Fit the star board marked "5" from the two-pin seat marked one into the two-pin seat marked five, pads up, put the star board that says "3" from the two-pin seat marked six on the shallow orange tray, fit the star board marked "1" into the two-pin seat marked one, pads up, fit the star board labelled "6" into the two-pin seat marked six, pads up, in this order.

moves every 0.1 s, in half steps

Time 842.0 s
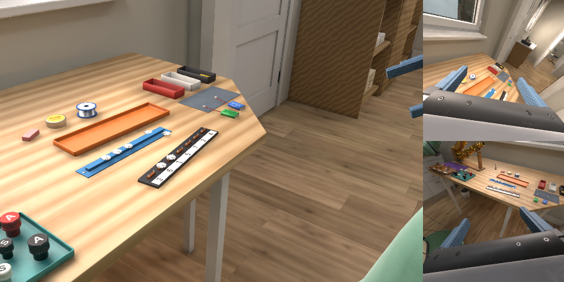C528 R584560427411544508497476597110e696627362 L434514416507522597599487496110e358574289

R500498498 L500498498
R494500498500502500500
R482504500498506498492
R462510505494510496500
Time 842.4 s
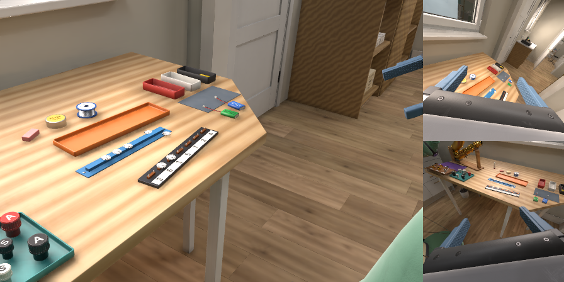C528 R581561428411545510500477597110e696626363 L434514416507522597599487496110e358574289

R440516511492516492484
R420524514490524490500
R406528516488528488493e487460566
R402530516488528490500e464472579
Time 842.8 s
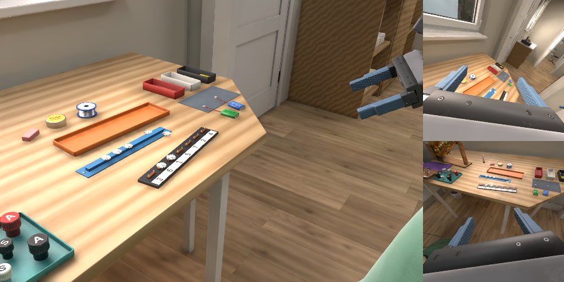C528 R564567431417553520515485598087e696618372 L434514416507522597599487496110e358574290

R398530518488530490492e440488589
R398532518488530488500e416502596 L500496496
R398530518488530488493e396514596
R400528516488528488500e382522588
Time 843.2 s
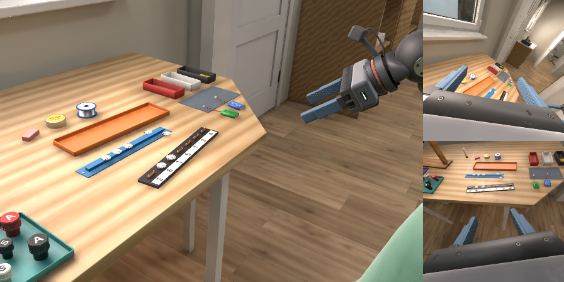C528 R543575436428562532535492594072e681617391 L434514416507522597599487496110e358574290

R398530516488530488492
R402528518488530488500
R402530516488528490493
R400530518486528490500
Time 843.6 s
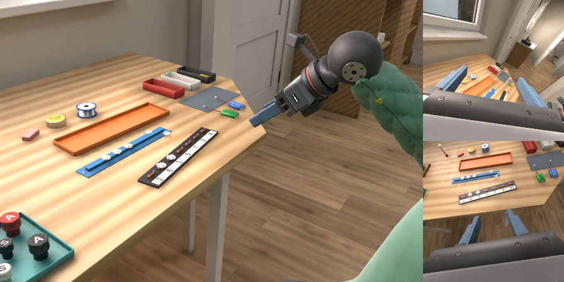C528 R521582440440570539553497585057e654622407 L434514416507522597599487496110e358574289

R404530518488528488492
R404530516488528488500
R404528516488528488493e387484546
R404528516488528490500e411446558
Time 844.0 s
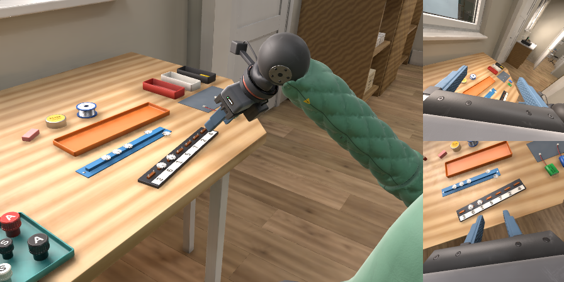C528 R500589444456579543569500572042e628621417 L434514416507522597599487496110e358574289

R404528518488528490493e429416565
R414532518488526490500e439408559
R420534516488524490500e435422547
R440540511490518494500e444460525
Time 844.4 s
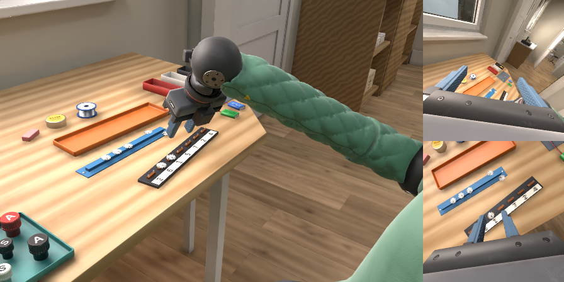C528 R481597448470585543581500558035e613603429 L434514416507522597599487496110e358574290

R462546507494512496500e464498505
R484542504
R496528500
R500516498
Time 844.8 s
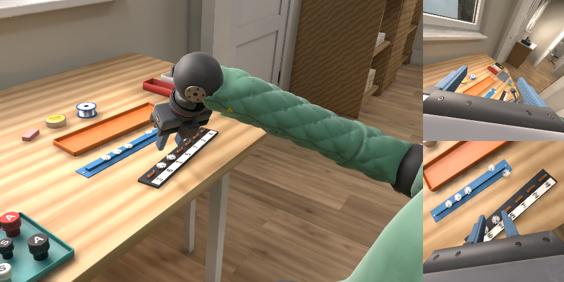C528 R478605449473587542584500555035e609604429 L434514416507522597599487496110e358574290

hold
hold
hold
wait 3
R504496498
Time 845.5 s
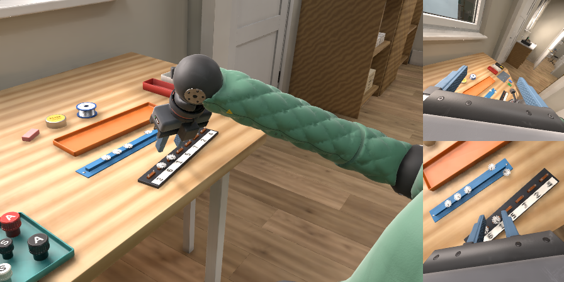C528 R478605449473586542583500555035e609604429 L434514416507522597599487496110e358574290

R506494498
R506494498
hold
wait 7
R500498498
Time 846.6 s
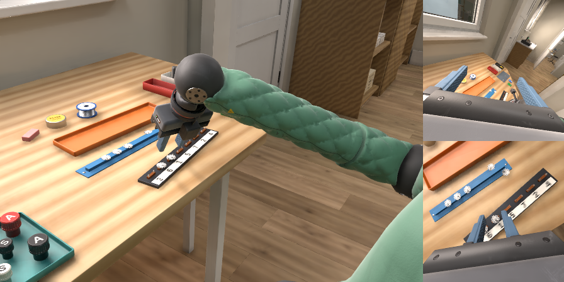C528 R478605449473586542584500555035e610604429 L434514416507522597599487496110e358574290

hold
hold
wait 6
R504508500500502500493
R504520502
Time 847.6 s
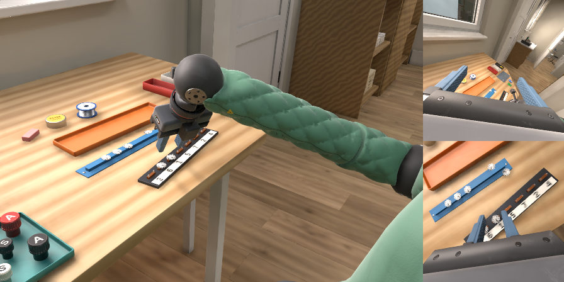C528 R478606448473586542584500555028e610604429 L434514416507522597599487496110e358574290

R504522502
R504516500
R502510498
R502504498
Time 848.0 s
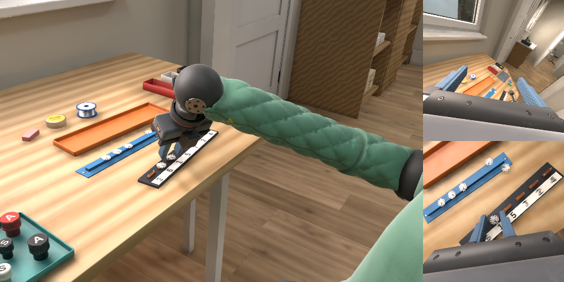C528 R478610449473587542584500554028e611606428 L434514416507522597599487496110e358574290

R502500500
R502498500500500500489
hold
hold
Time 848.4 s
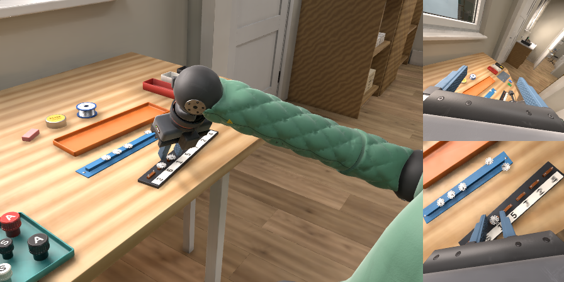C528 R478610449473587542584499554025e611607428 L434514416507522597599487496110e358574290

hold
hold
hold
R502488500
R504478502
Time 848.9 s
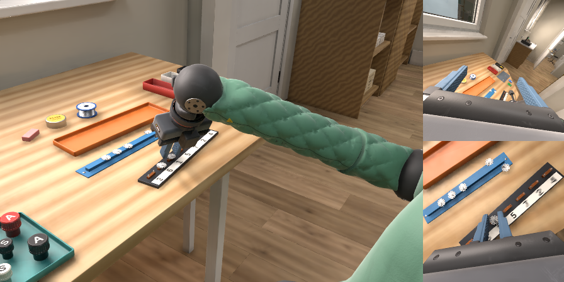C528 R478609449473587542584499554020e611606428 L434514416507522597599487496110e358574290

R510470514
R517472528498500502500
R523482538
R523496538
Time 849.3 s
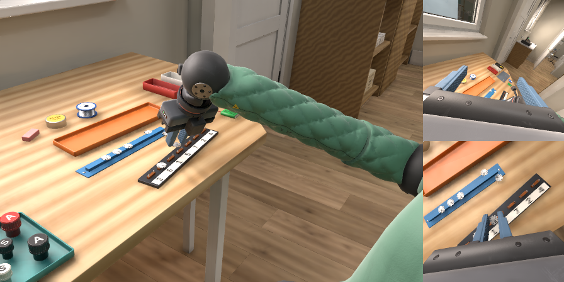C528 R481605455473587541584501554020e613604429 L434514416507522597599487496110e358574290

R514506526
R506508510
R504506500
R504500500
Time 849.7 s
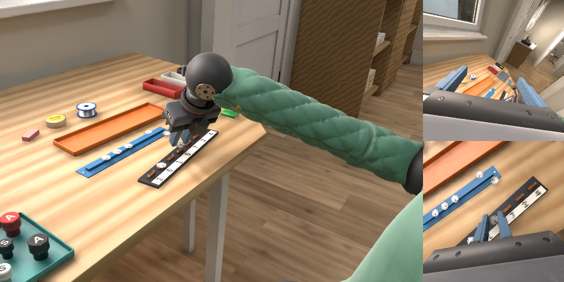C528 R483607457472587541584501554020e615604429 L434514416507522597599487496110e358574289

hold
hold
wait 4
R502498498498500498500
R502498498494500496500
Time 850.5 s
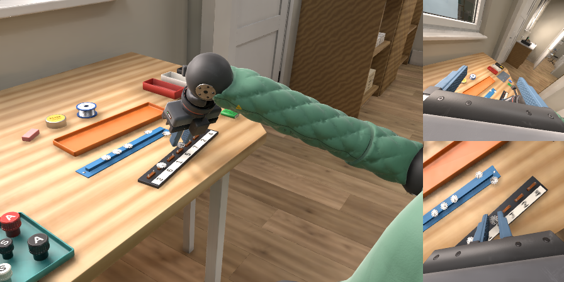C528 R483607458473587541584500554020e615604429 L434514416507522597599487496110e358574290

R500498500492500494500
R500498500490500492500
R502498498490500494500
R502498498494500496500
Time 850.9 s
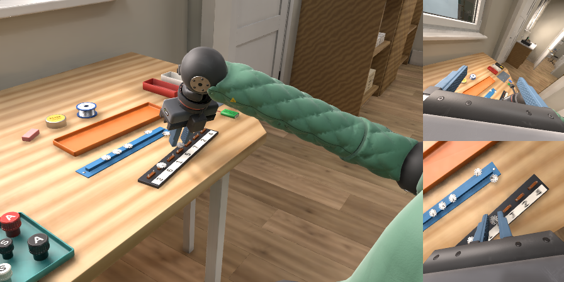C528 R482607458477591535584500554020e612602430 L434514416507522597599487496110e358574290

hold
hold
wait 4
R502502498
R502506498500500498500
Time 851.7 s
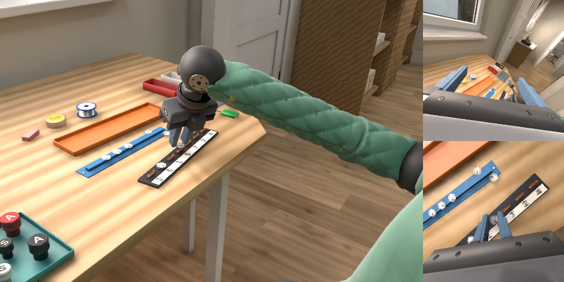C528 R482608458478591534584500554020e612602430 L434514416507522597599487496110e358574290

R502506498
R502504500
R502504500
R502504500
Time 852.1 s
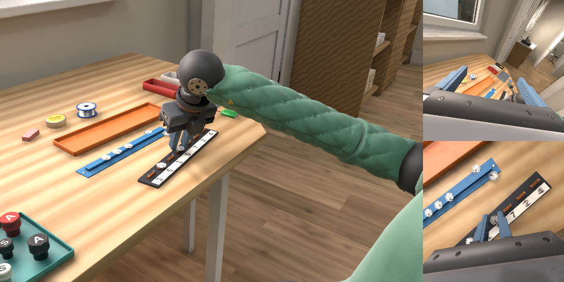C528 R482610458479592534584499554020e612603430 L434514416507522597599487496110e358574290

R502502498
R502502498
hold
hold
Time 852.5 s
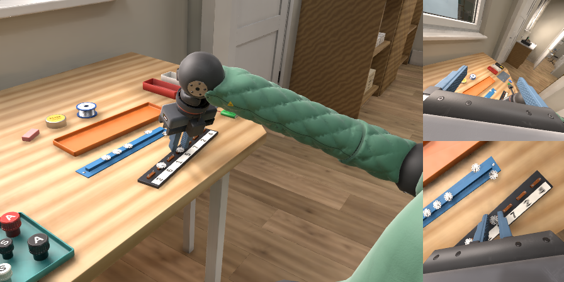C528 R482611458479592534584499554020e612603429 L434514416507522597599487496110e358574290

hold
R502498500500500500507
hold
hold
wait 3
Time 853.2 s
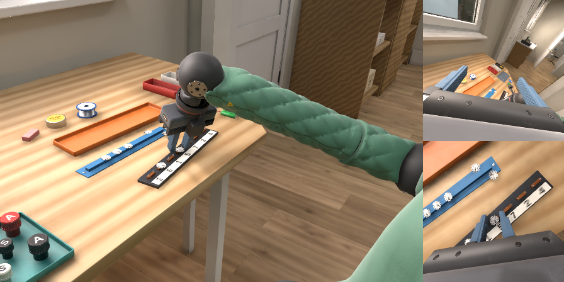C528 R482611458479592534584499554027e612603429 L434514416507522597599487496110e358574290

R504486498
R502476496
R494466484502500502500
R485466466506500504500
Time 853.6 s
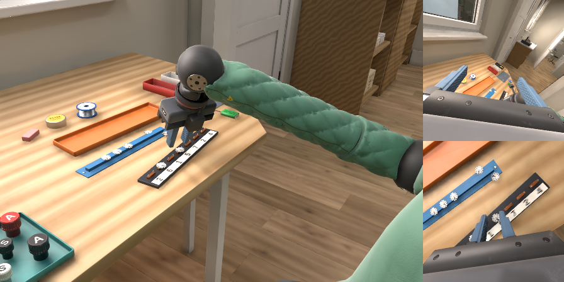C528 R481606456478591535584499554027e611602430 L434514416507522597599487496110e358574290

R477476448508500506500
R471488437508500508500
R471496437508498508500e478500500
R477498448508498506500e488482508
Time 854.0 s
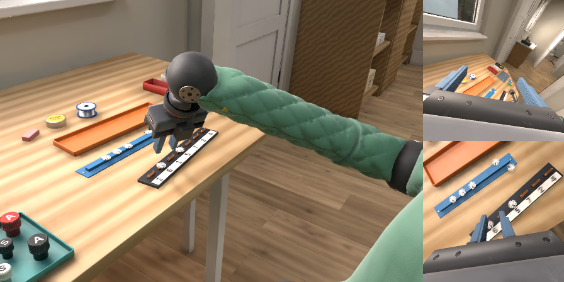C528 R475604443474588541584500555027e607602430 L434514416507522597599487496110e358574290

R487502468e494482508
R494506482502500502500
hold
R502500498
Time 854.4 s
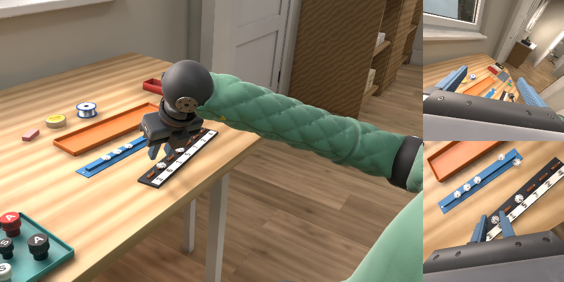C528 R474605440473586542584500555027e606600431 L434514416507522597599487496110e358574290

hold
hold
hold
R502498498
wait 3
R502506498
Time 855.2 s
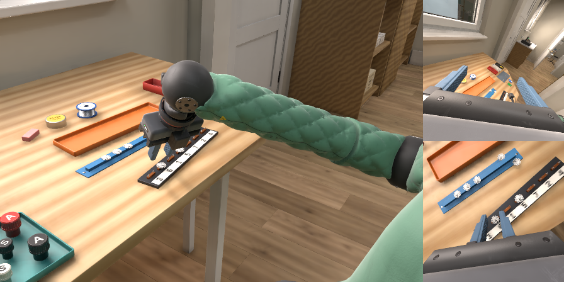C528 R474606440473587542584500555027e606600431 L434514416507522597599487496110e358574290

R502516498
R502520498
R502514500
R502508500
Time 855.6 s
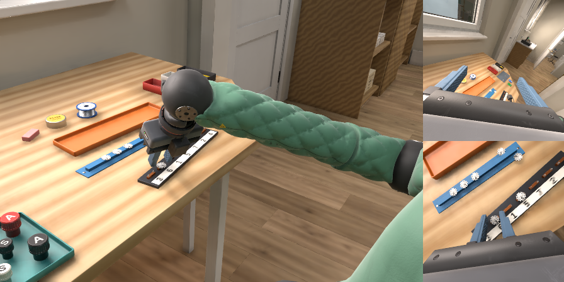C528 R474610440473587542584500555027e607602430 L434514416507522597599487496110e358574290

R502504500
hold
R502498498
R502498498500500500490
hold
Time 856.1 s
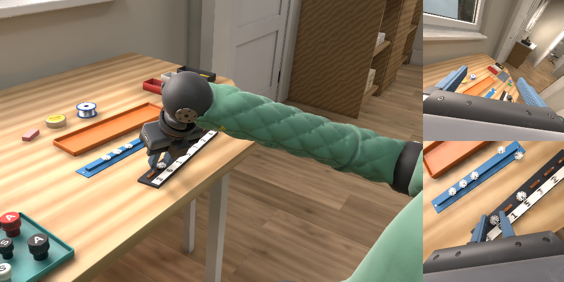C528 R474611440473587542584500555027e607602430 L434514416507522597599487496110e358574290

hold
hold
hold
hold
R502486498
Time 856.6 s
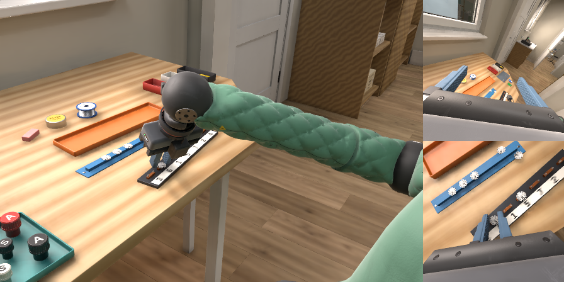C528 R474610440473587542584500555020e607602430 L434514416507522597599487496110e358574290

R502474500
R496460508
R488456520
R475464540500498500500
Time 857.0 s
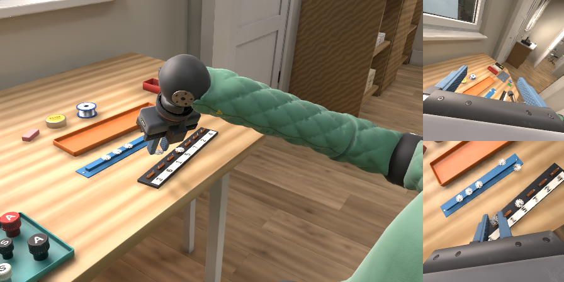C528 R472603443473587542584500555020e605599432 L434514416507522597599487496110e358574290

R463480561
R451488577500498502500
R448496583500498502500
R448496585500498502500
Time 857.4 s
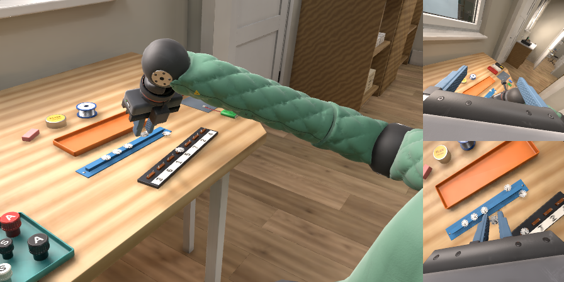C528 R461602460472587541583500556020e597594434 L434514416507522597599487496110e358574290

R448496585500496502500
R448496585
R448496585500498502500
R451496577
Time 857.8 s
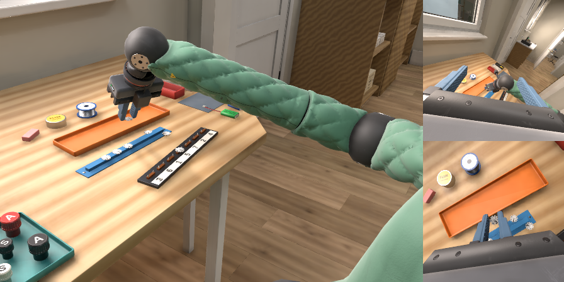C528 R449602478471587539582501558020e586589434 L434514416507522597599487496110e358573290

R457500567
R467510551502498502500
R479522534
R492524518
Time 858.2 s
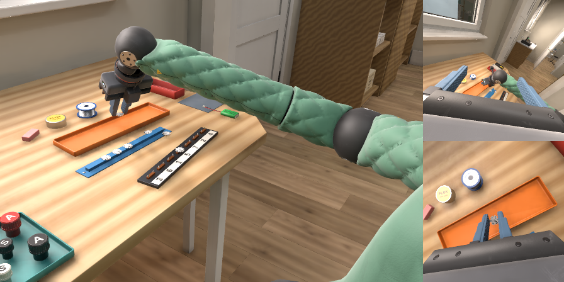C528 R443605488470587540581501558020e578587434 L434514416507522597599487496110e358573290

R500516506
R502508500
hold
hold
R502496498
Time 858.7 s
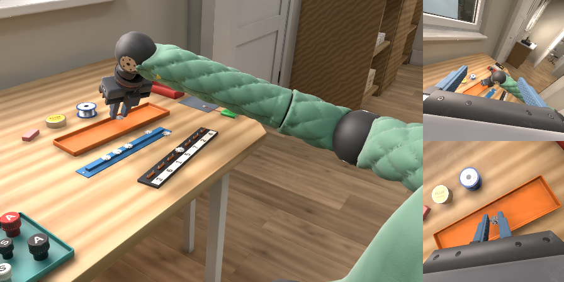C528 R442607489470587540581501558020e578588434 L434514416507522597599487496110e358573290

hold
hold
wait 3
R502502498494500494500
R502508500488498490500
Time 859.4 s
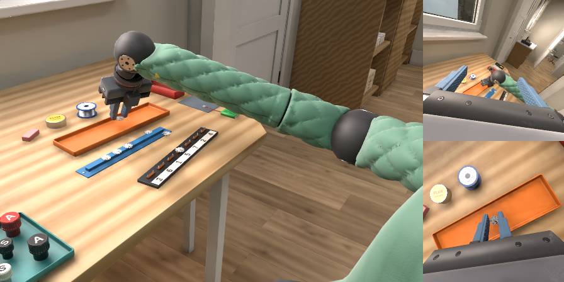C528 R442608489472589537581501558020e577588434 L434514416507522597599487496110e358573290

R500510500486498488500
R502510498488500488500
R504510498
R504510498498500498500
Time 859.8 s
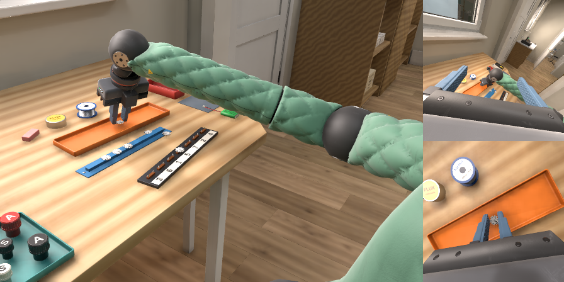C528 R443611489478593531581500559020e573586433 L434514416507522597599487496110e358573290

R504508498
R502504498
hold
hold
R502498500
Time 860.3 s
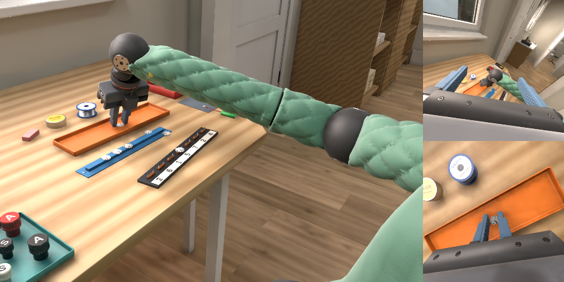C528 R443612489478593531581500559020e573587433 L434514416507522597599487496110e358573290

hold
hold
R502496498
R502496498500500500508
hold
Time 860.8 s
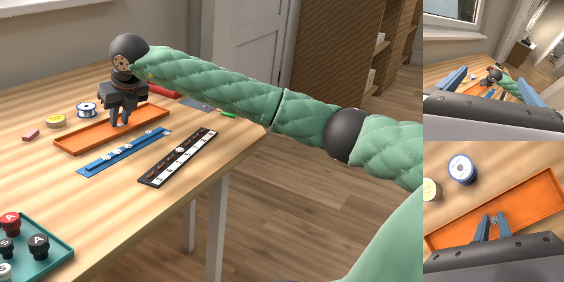C528 R443613489478593531581500559021e573587433 L434514416507522597599487496110e358573290

R502496498
hold
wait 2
R502486498
R506474498
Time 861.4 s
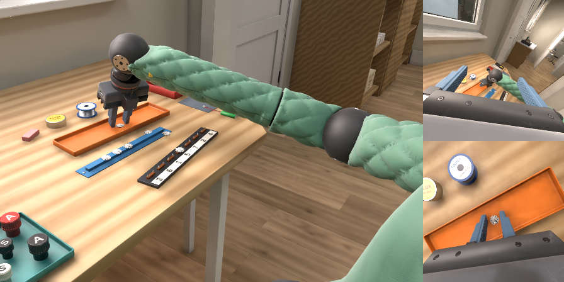C528 R443612489478593531581500559028e573586433 L434514416507522597599487496110e358573290

R520464492502496504500
R540466485506494506500
R562476479510492508500
R571488473510488508500
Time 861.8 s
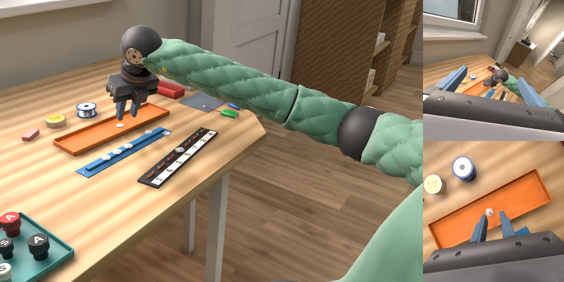C528 R450606486473590534578500562028e583587435 L434514416507522597599487496110e358573290

R567498473508488508500
R556500477508490508500e562532495
R534504485
R518510492502498502500
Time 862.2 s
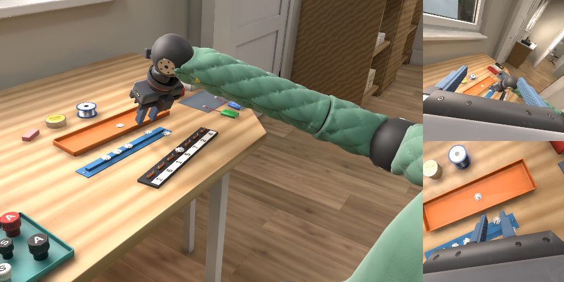C528 R461606481467587537574500567028e598592435 L434514415507522597599487496110e358574289

hold
R504502498500498500500 L502498498
hold
L504496498
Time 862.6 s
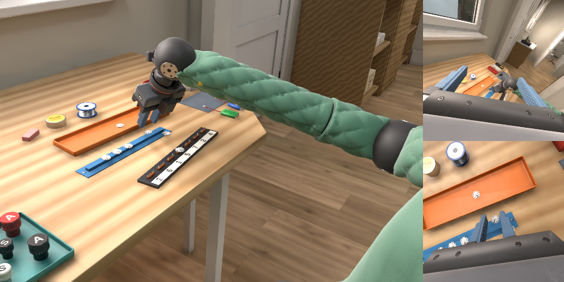C528 R462607481466587537573500568028e599593434 L434515416507522597599487496110e358574289

R504496498
hold
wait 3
R502496500
hold
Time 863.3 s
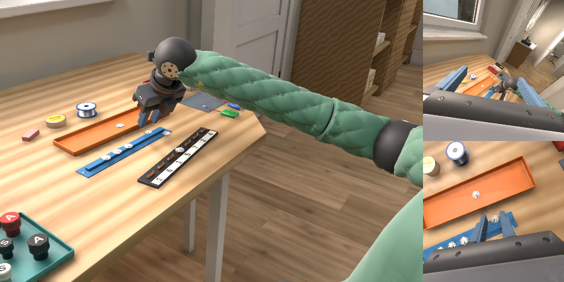C528 R462607481466587537573500568028e599593434 L434514416507522597599487496110e358574290

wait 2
R500508500
R500520500
R500522500
R502514500
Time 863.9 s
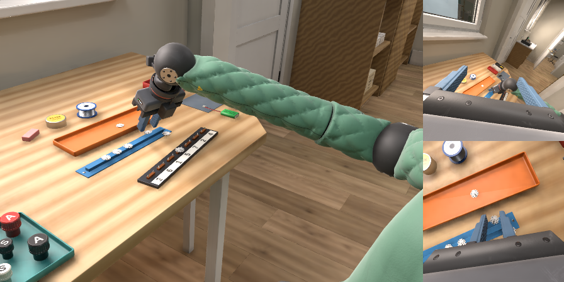C528 R461611481466587537573500568028e599594434 L434515416507522597599487496110e358574290

R502508498
R504504498500502500500
hold
hold
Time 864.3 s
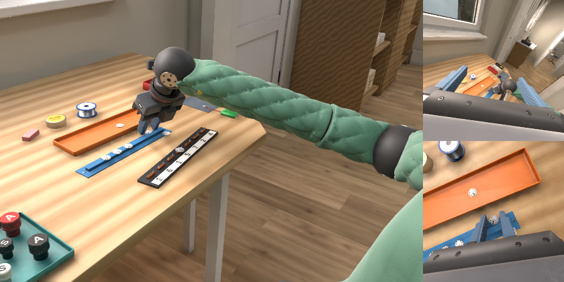C528 R462613481467587537574500567028e600595433 L434514416507522597599487496110e358574290

R502496498500500500489
hold
hold
hold
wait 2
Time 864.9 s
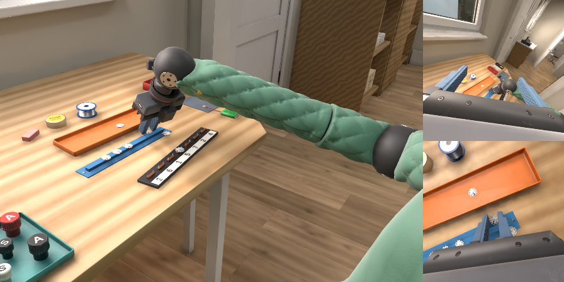C528 R461613481467587537574500567020e599595433 L434514416507522597599487496110e358574290

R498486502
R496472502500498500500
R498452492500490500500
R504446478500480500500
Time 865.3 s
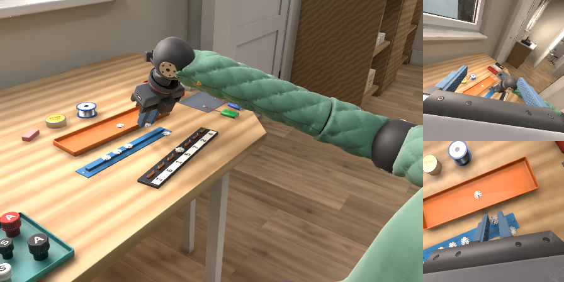C528 R461606481465587535571500571020e599592434 L434515416507522597599487496110e358574290

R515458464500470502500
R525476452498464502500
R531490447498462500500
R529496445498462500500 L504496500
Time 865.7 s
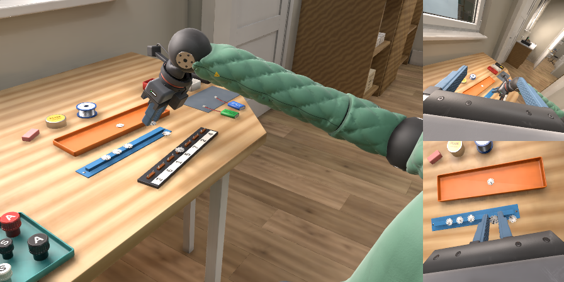C528 R465602471457587525550500586019e606591435 L434514416507522597599487496110e358574290

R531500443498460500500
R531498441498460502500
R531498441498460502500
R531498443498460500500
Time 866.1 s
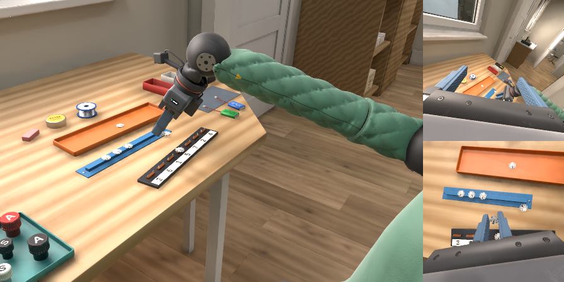C528 R471602459451587511523501597019e616593433 L434514416507522597599487496110e358574290

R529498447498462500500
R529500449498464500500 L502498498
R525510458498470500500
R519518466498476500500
